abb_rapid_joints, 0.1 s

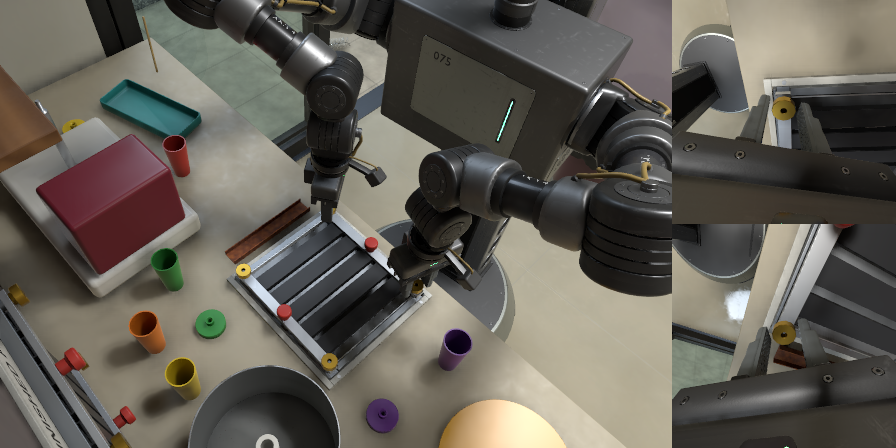R joints 119 14 -111 135 -61 10 -90, 362 -115 45, 0 0 -100, 88 48 0, 34. L joints 118 14 -111 129 -62 13 90, 391 107 46, 0 0 -100, 92 -39 0, 34. Torso joints 628. Base. Camera 855 281 886, -46 -35 -82, -64 77 3
T_ROB_R: MoveAbsJ [119.1,14.0,-111.2,135.5,-60.8,10.5,-89.7], vmax, fine, tool0;
T_ROB_R: g_MoveTo 34.1;
T_ROB_L: MoveAbsJ [117.8,14.1,-111.4,128.8,-62.3,12.7,90.0], vmax, fine, tool0;
T_ROB_L: g_MoveTo 33.9;
Set_torso [628.5];
Set_base [0.0,0.0,0.0];

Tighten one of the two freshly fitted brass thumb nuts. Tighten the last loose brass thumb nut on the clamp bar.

T_ROB_R: MoveAbsJ [118.6,14.2,-110.9,135.5,-61.2,10.3,-118.9], vmax, fine, tool0;
T_ROB_L: MoveAbsJ [117.5,14.3,-111.1,129.0,-62.5,12.3,119.2], vmax, fine, tool0;
Set_torso [629.3];
Set_base [-0.1,0.0,0.0];
